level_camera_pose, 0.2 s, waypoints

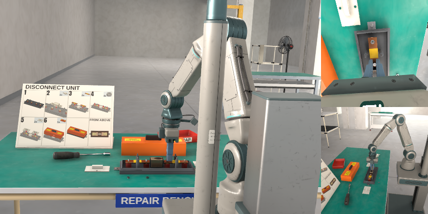R 50 439 1309, 0 100 0, 10 0 -100, 9. Base. Camera 1339, 1 18 98, 100 -4 0
R513610577500600500510500400009 B500500500

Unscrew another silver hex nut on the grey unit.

R512610578500600500557500418000
